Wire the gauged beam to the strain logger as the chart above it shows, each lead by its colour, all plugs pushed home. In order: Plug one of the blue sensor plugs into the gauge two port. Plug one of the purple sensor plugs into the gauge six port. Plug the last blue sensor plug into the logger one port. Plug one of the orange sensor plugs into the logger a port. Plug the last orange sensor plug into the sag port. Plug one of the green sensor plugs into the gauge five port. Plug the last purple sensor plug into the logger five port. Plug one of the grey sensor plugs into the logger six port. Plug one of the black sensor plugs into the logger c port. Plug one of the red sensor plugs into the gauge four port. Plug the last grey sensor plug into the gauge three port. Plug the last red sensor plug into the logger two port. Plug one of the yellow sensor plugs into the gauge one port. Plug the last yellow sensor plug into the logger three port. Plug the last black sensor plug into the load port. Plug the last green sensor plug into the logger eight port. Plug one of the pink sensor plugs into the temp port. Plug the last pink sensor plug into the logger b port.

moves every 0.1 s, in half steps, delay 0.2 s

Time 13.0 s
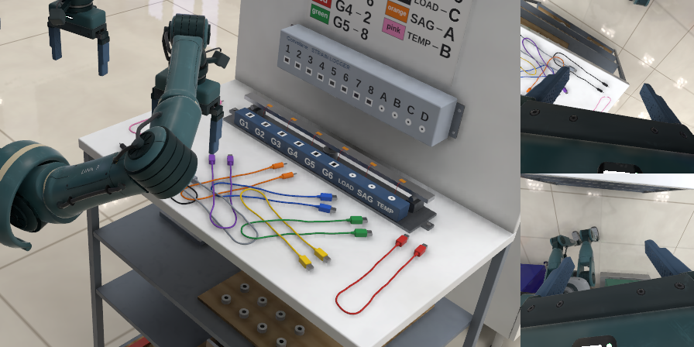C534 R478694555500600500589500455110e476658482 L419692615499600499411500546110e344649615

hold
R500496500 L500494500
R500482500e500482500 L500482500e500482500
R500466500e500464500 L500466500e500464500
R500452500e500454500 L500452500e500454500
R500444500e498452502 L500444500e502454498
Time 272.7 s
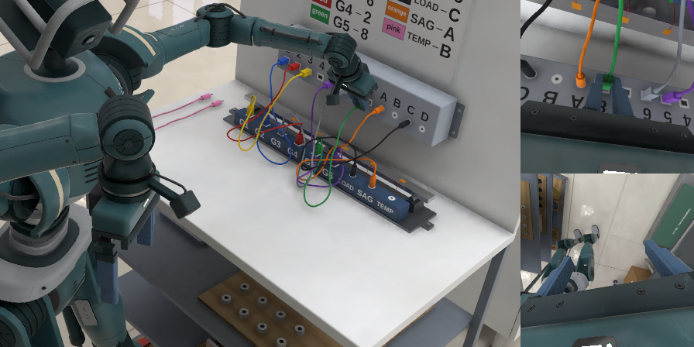C534 R470673441500600500477500403110e399638427 L578728661537584540429498570015e486683664

hold
L504498506
L508498510
L510500512
L512500512
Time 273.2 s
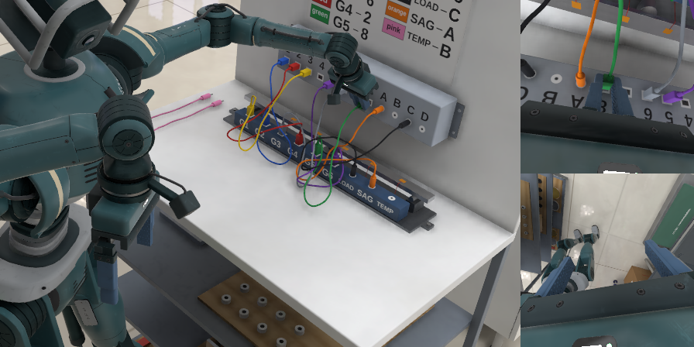C534 R470673441500600500477500403110e399638427 L579728662537584540429498570015e486683664

L513500516
L515500517
hold
hold
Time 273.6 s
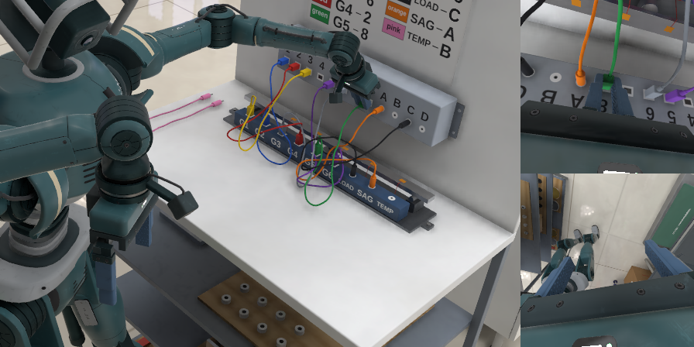C534 R469673441500600500477500403110e399637427 L580728663537584540429498570015e487684663

L504500506502500498511
L502500502
L498502496
L496498496502500498500
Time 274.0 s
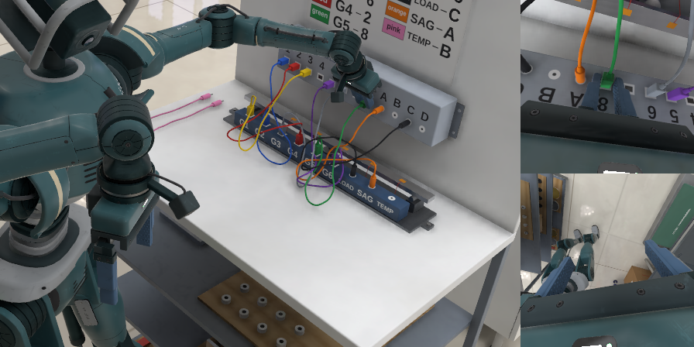C534 R470673441500600500477500403110e399638427 L581728664537584540429498570025e488684663

hold
hold
hold
hold
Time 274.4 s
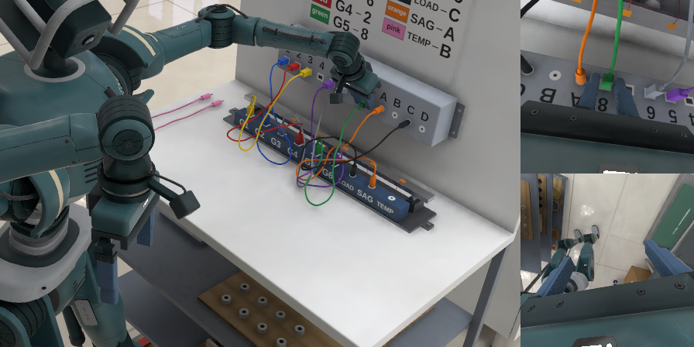C534 R470673441500600500477500403110e399638427 L580728663538583541429498570026e487684664

L500500500
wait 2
L494484492
L481464485
L463446483
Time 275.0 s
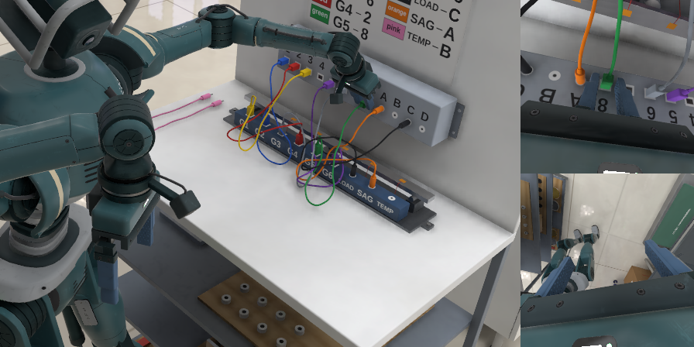C534 R470673441500600500477500403110e399638427 L580728663538583541429498570026e487684664

L446440490498500502500
L422452515
L405472540496500502500
L398490556496500504500
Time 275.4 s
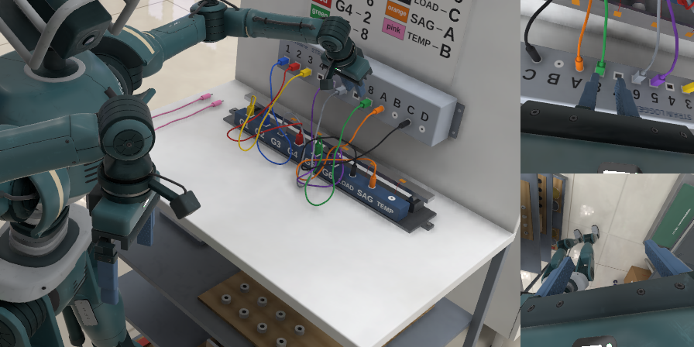C534 R470673441500600500477500403110e399638427 L571716661538584540429498571026e483681667

L398500562
L400508564496502504500
L402512566
L405514570496500504500e392496512
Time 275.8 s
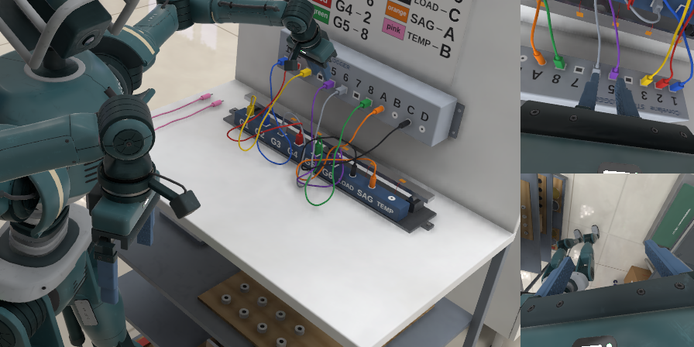C534 R470673441500600500477500403110e399638427 L550714672536585538429498571026e463680675

L405518570e394504504
L409522569498500504500
L408526567496500504500
L411528569
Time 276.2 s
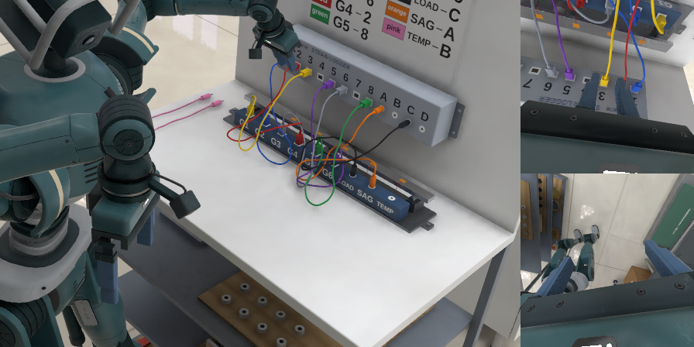C534 R470673441500600500477500403110e399638427 L530718687535587536430499571026e439679678

L411530569498500502500e413504479
L413532571498502504500e427510479
L413536571496502504500
L416542569496500504500
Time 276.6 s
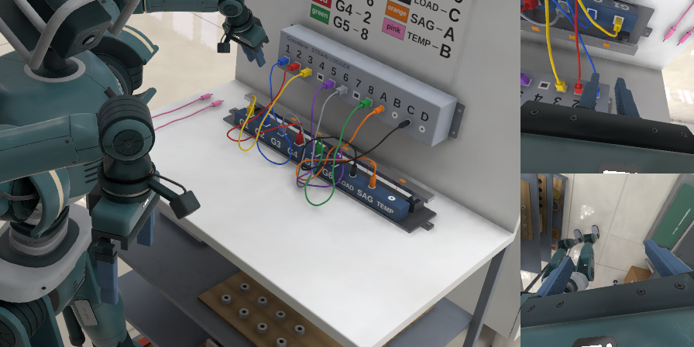C534 R470673441500600500477500403110e399638427 L511724702533588534430499572026e419679675

L416546569496500504524
L420554567e463516481
L428564563496500502500e473526485
L448580550496500504500e492530494
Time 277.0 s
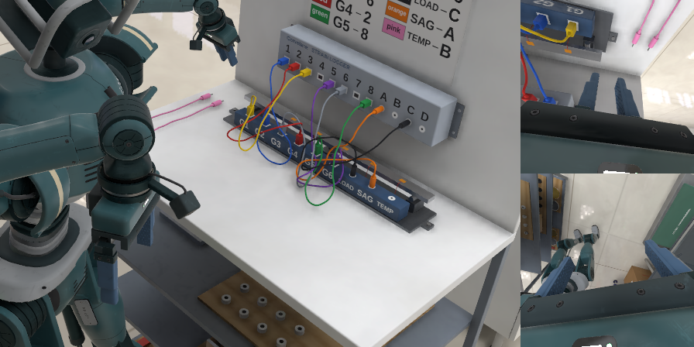C534 R470673441500600500477500403110e399637427 L493733717531590531431499572031e407680670

L467596537496500504500
L491604524
L509594516498500502500
L514574511
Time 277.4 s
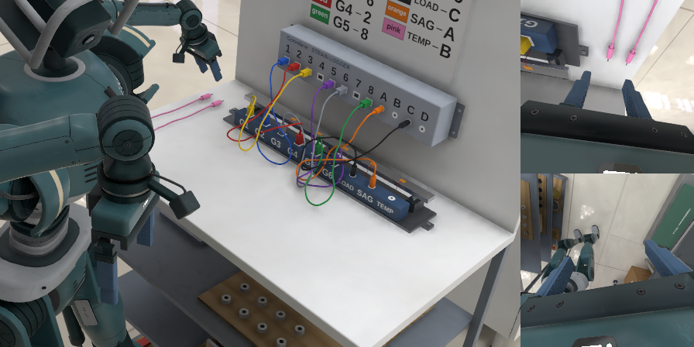C534 R470673441500600500477500403110e399638427 L483751727530591529431500572050e405686669

L512552510
L506528506
hold
hold
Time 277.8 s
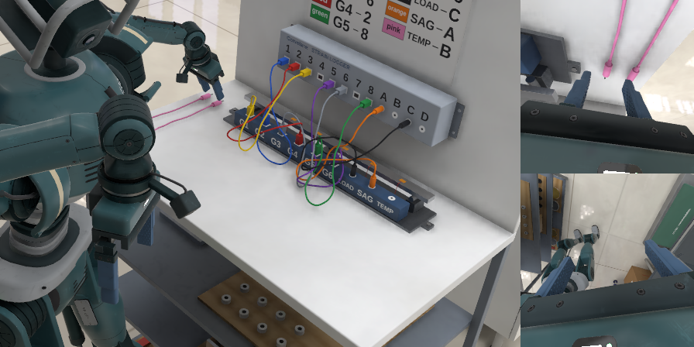C534 R470673441500600500477500403110e399637427 L486765729529592528431500572050e411691671

hold
L504508506500498498474
L510516510
L510524508
L504526502
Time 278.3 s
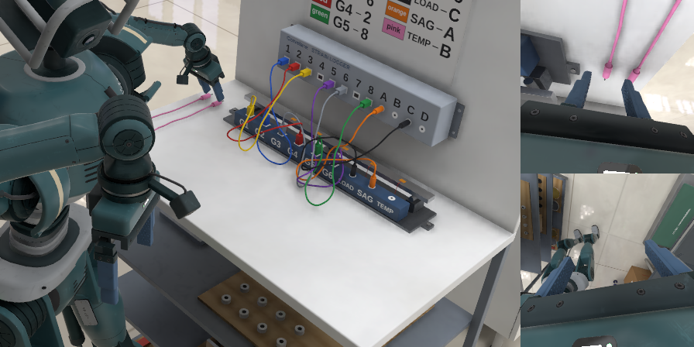C534 R470673441500600500477500403110e399637427 L486766730529591528431500572044e412692671

L500524500e506516500
L500520500
L500514500
L500508500
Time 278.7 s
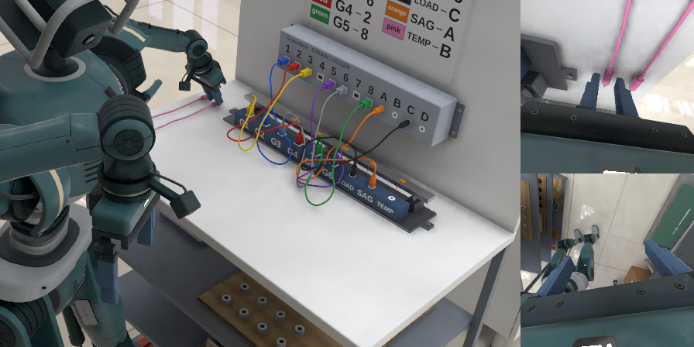C534 R470673441500600500477500403110e399637427 L487771731530591529430500572024e414695672

hold
hold
L500500498
hold
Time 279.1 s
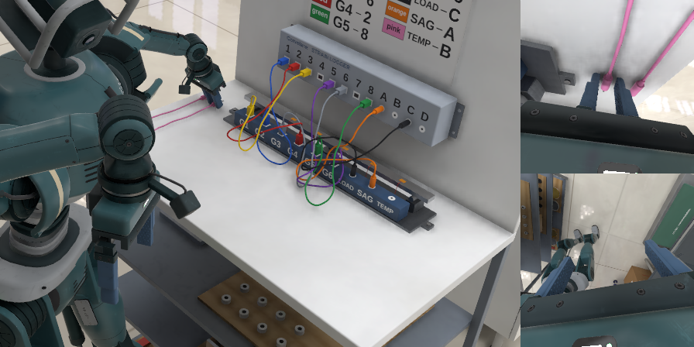C534 R470673441500600500477500403110e399637427 L487773731530591529430500572024e415696672

hold
L498500500
L498498500500500500476
L498498498
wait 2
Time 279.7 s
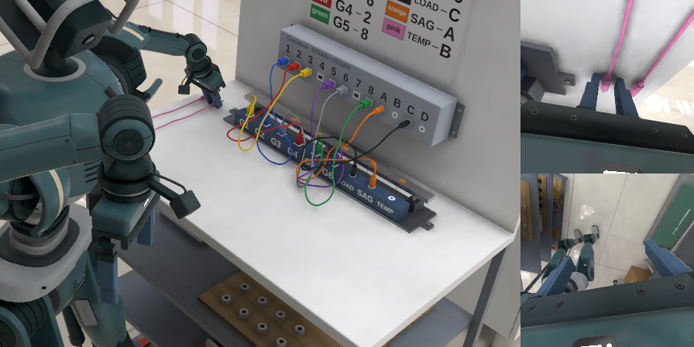C534 R470673441500600500477500403110e399637427 L487773730530591529430500572024e415696672

hold
hold
hold
hold
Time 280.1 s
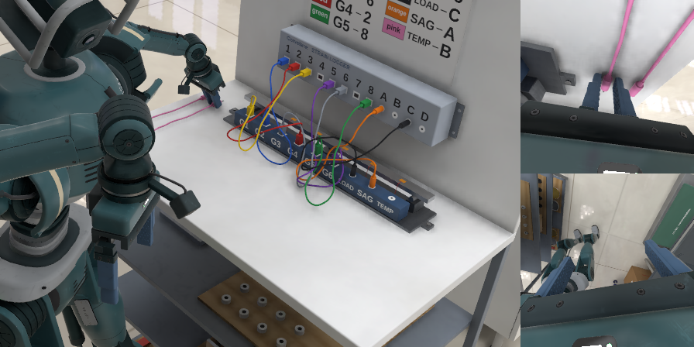C534 R470673441500600500477500403110e399637427 L487773730530591529430500572015e414695672

L500496500
L500478500
L498458498
L487436486
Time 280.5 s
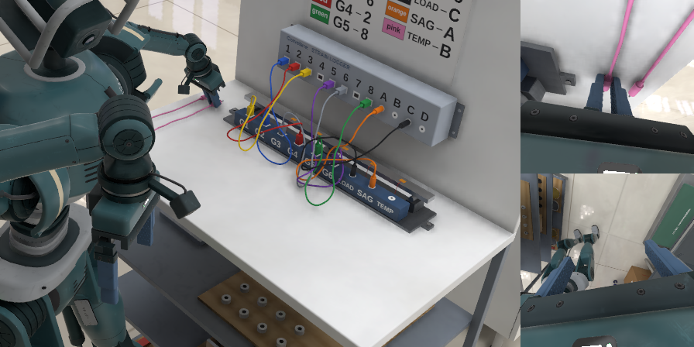C534 R470673441500600500477500403110e399637427 L487772730530591529430500572012e414695672

L477426471
L458432446e433470470
L445446422498504502500e420476457
L442456404496514506500e424468453
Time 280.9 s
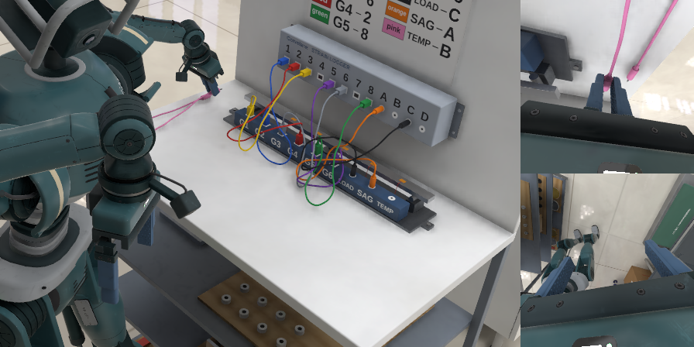C534 R470673441500600500477500403110e399637427 L485761727530591529430500572012e408690670

Re500498500 L450464396492526510500e442436460
L468468391489534514500e473394475
L488468388487538519500e510366490
L504470388487540523500e530384499
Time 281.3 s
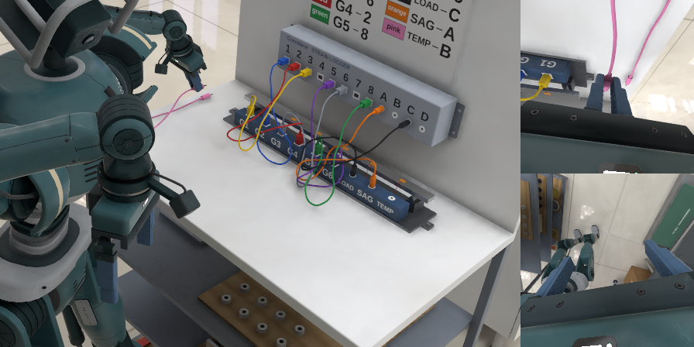C534 R470673441500600500477500403110e399637427 L473750708528593524437499578012e393681661

L514474389487542523500e530428503
L520476393489544522500e532462511
L524476397493546522500e537476517
L530476401495548522500e551486526
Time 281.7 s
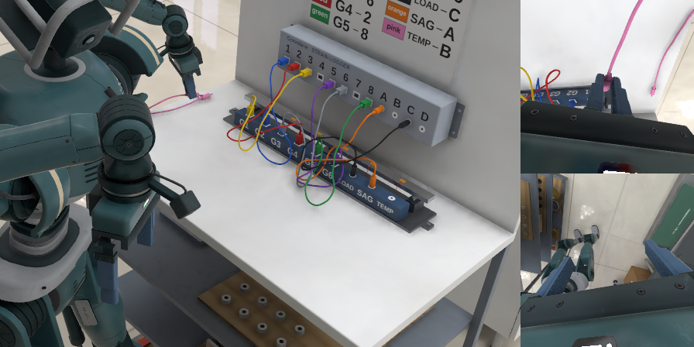C534 R470673441500600500477500403110e399637427 L473744685519598509462499592012e396659660

L534478403497548522500
L537480407499548518500
L537484409501550516500
L541486408500550512500
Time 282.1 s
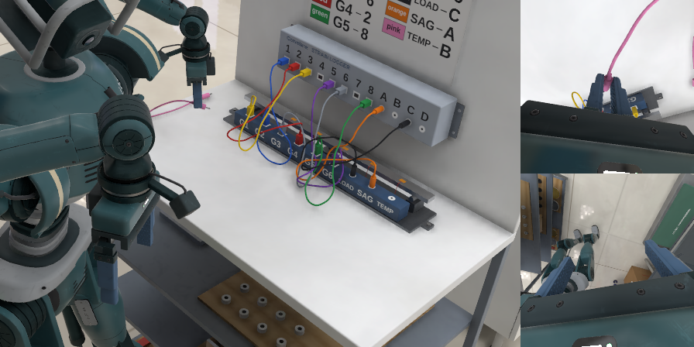C534 R470673441500600500477500403110e399637427 L479738664504600501495500600012e406655665

L543490408502550510500e593530539
L547494410502552508500e603544538
L549498412502552506500e615554532
L549500414502552504500
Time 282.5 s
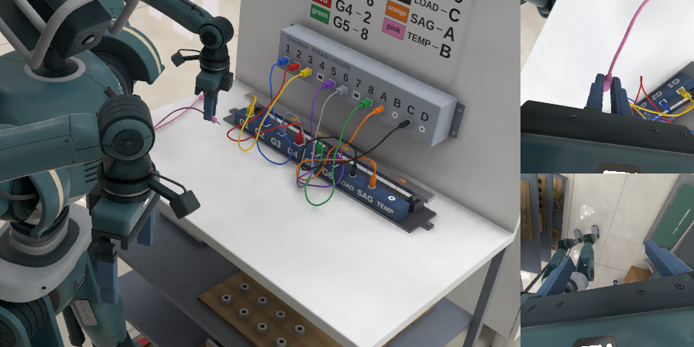C534 R470673441500600500477500403110e399637427 L487735645495600502532500595012e424657672

L549502414504552504500
L551504416506552506500
L553506418506550506500
L549508426508546506500e629588459
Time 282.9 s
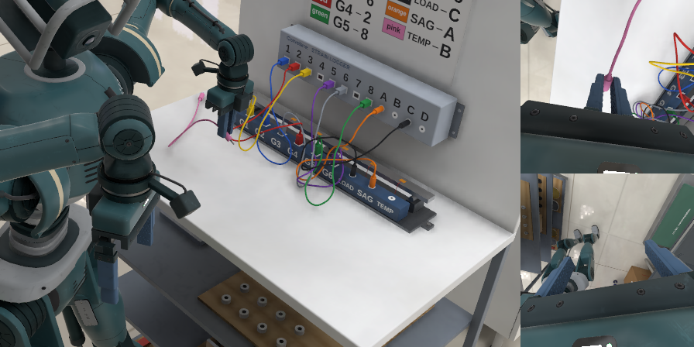C534 R470673441500600500477500403110e399637427 L497735626492599507566500576012e450670677

L546510434510542506500
L546512434514542507500e612558432
L549514430518544509500e613540416
L555514428524544507500e611516404
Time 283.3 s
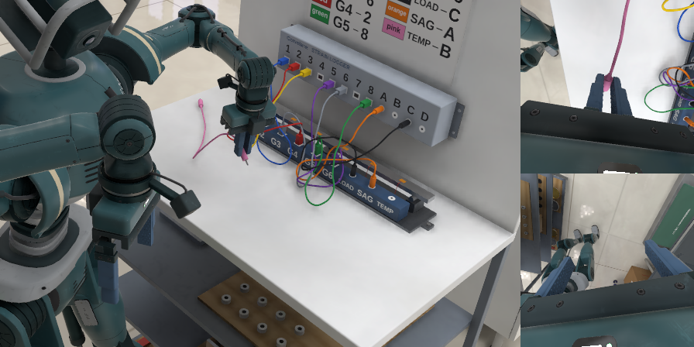C534 R470673441500600500477500403110e399637427 L508736610491598515588500548012e478689669

L557516430528546505500e602486398
L558516432532546503500e592464393
L562514436534544503500e578458391
L566516442536542501500e564460388
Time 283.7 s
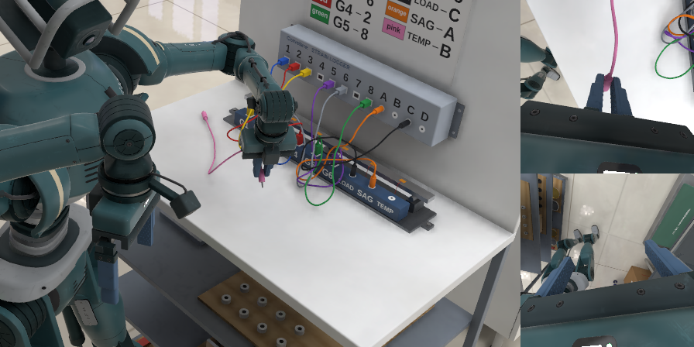C534 R470673441500600500477500403110e399637427 L519740596494594535599500517012e501693649

L570516447536542497500e550454388
L578516457536542493500e538448389
L585514471538542491500e524444395
L594514493536542487500e513456417
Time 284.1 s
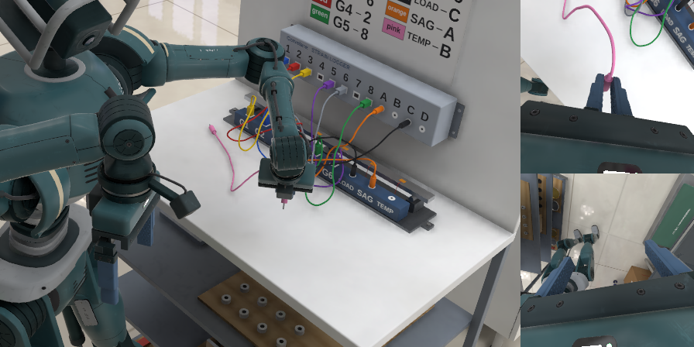C534 R470673441500600500477500403110e399637427 L533743583508581558599501485012e515684625

L599510512533542485500e504478454
L597506536529542485500e500494494
L594506555525540485500e499506520
L593506569521536485500
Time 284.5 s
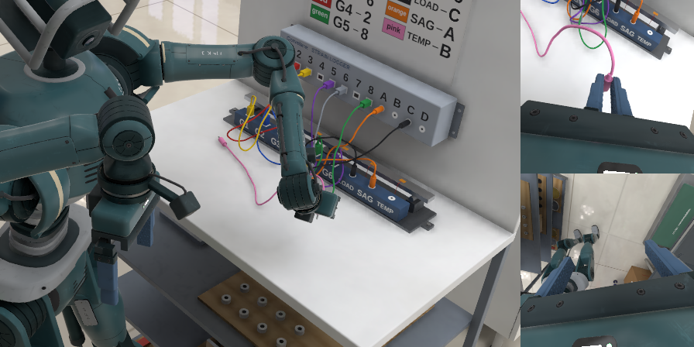C534 R470673441500600500477500403110e399637427 L553745581534561572590500457012e519675607

L591510571518534487500e494510548
L585520569510524490500e490534560
Re500502500 L574526563504514494500e488554560
L554532554e488552546
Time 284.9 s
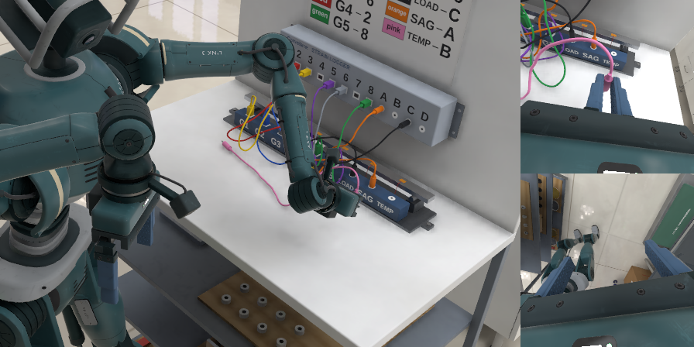C534 R470673441500600500477500403110e399637427 L573745594559544568575501434012e518676613

L535532539
L517522521
hold
hold
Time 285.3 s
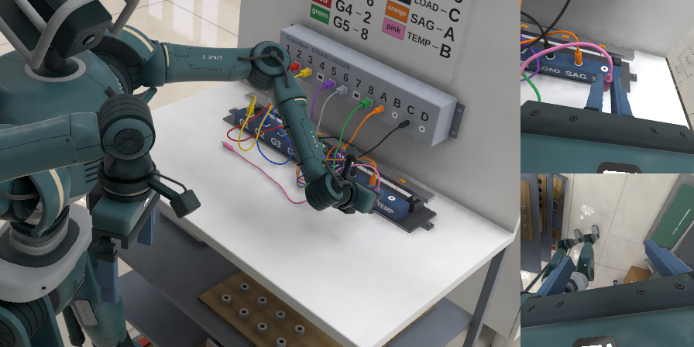C534 R470673442500600500477500403110e399637427 L585751605564541565571500430012e516685621

L498502500500500500500
L500502502
L510502512
L523502523500500502500
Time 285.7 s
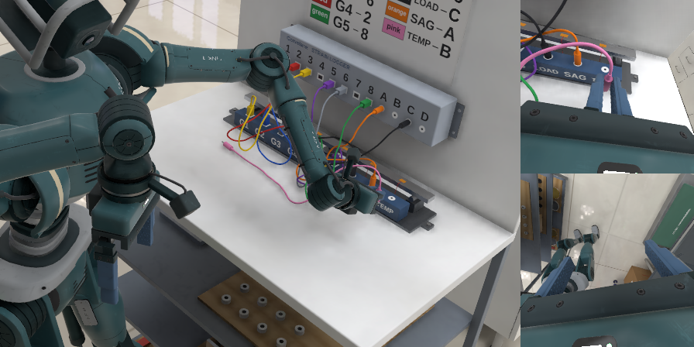C534 R470673441500600500477500403110e399638427 L586752606564541565571500430012e516686622

L531502533
L535502537498500502500
L533504537
L531504533
